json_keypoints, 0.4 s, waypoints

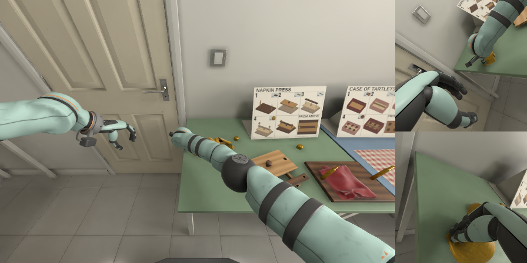R 640 24 14, 13 11 -99, 68 -73 1, 0, tips 13 35 106, 21 40 105, 6 45 105. L 469 254 232, 0 0 -100, -87 50 0, 34, tips 13 -16 105, 20 -63 105, 6 -63 106. Base. Head 0 34. Camera 149 1 572, 75 0 -67, 0 -100 0
{"right": {"points": [624.3, 10.9, 131.9, 632.8, 31.4, 13.5, 646.4, 16.8, 13.7], "thumb": [12.9, 34.8, 105.9], "index": [21.3, 40.4, 105.1], "middle": [6.0, 45.2, 105.4]}, "left": {"points": [468.5, 254.3, 352.4, 445.2, 267.7, 232.3, 492.1, 240.6, 232.4], "thumb": [12.9, -16.0, 104.6], "index": [20.2, -62.6, 105.4], "middle": [5.6, -62.9, 105.7]}, "base": [0.0, 0.0, 0.000], "head": [0.001, 0.599]}

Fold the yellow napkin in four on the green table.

{"right": {"points": [623.3, 12.2, 126.9, 631.1, 33.7, 8.6, 645.0, 18.8, 8.6], "thumb": [13.9, 49.8, 100.9], "index": [18.3, 34.4, 102.1], "middle": [5.0, 41.2, 103.4]}, "left": {"points": [469.4, 254.8, 351.9, 445.9, 268.2, 231.9, 493.1, 241.0, 232.0], "thumb": [13.2, -16.2, 104.6], "index": [20.2, -62.7, 105.4], "middle": [5.5, -62.9, 105.6]}, "base": [0.0, 0.1, 0.000], "head": [0.001, 0.596]}
